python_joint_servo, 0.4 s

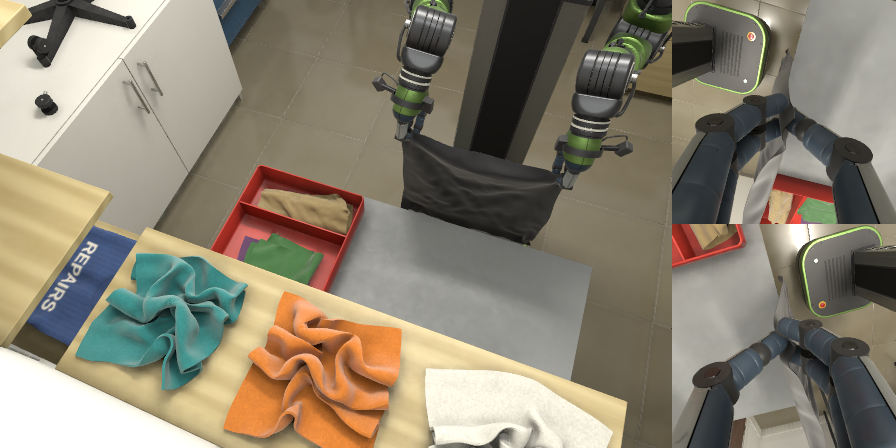R joints -14 -7 133 -14 -93 -162, 404 -161 320, -8 0 -100, -98 16 8, 0, tips 0 -6 146, 12 3 148, -12 4 148. L joints -15 -8 132 -14 -91 -161, 403 159 307, -8 0 -100, 98 16 -8, 0, tips 0 5 147, 12 -5 148, -12 -5 148. Torso joints 812. Base. Camera 1074 16 1183, -42 -24 -88, -38 92 -8
right.servo_j([-0.246, -0.129, 2.320, -0.237, -1.621, -2.823])
right.gripper.move(0.000)
right.move_thumb(0.000, -0.006, 0.146)
right.move_index(0.012, 0.003, 0.148)
right.move_middle(-0.012, 0.004, 0.148)
left.servo_j([-0.256, -0.147, 2.296, -0.243, -1.582, -2.806])
left.gripper.move(0.000)
left.move_thumb(0.000, 0.005, 0.147)
left.move_index(0.012, -0.005, 0.148)
left.move_middle(-0.012, -0.005, 0.148)
torso.move(0.812)
base.move(0.000, 0.000, 0.000)

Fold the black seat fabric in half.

right.servo_j([-0.250, -0.138, 2.334, -0.240, -1.623, -2.821])
right.move_thumb(0.000, 0.005, 0.141)
right.move_index(0.012, -0.006, 0.143)
right.move_middle(-0.012, -0.007, 0.143)
left.servo_j([-0.260, -0.156, 2.310, -0.246, -1.584, -2.804])
left.move_thumb(0.000, -0.008, 0.141)
left.move_index(0.012, 0.006, 0.143)
left.move_middle(-0.012, 0.005, 0.143)
base.move(0.079, -0.002, 0.004)
